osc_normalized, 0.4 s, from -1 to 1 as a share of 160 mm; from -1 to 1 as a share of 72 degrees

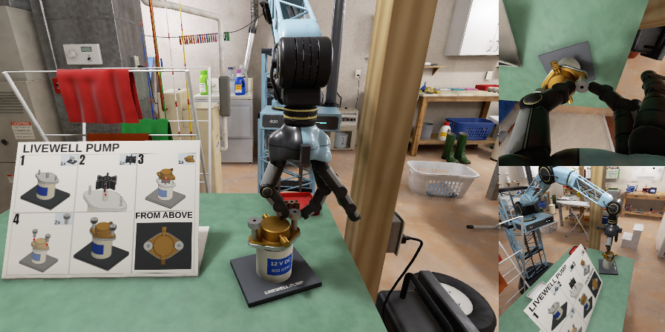R 903 68 1035, 1 0 -100, -22 98 0, 21, tips 0 -23 175, 30 108 169, 0 21 177, -30 109 169. Base. Camera 1400 73 1316, -92 -18 -36, -19 98 -1

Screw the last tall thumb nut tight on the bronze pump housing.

[-0.001, 0.005, 0.002, 0.001, 0.000, -0.533, 0.92, 0.000, 0.000, 0.000, 0.000, -0.061, 0.033, 0.000, 0.000, 0.000, 0.000, -0.001, -0.001, 0.000, 0.000, 0.000]
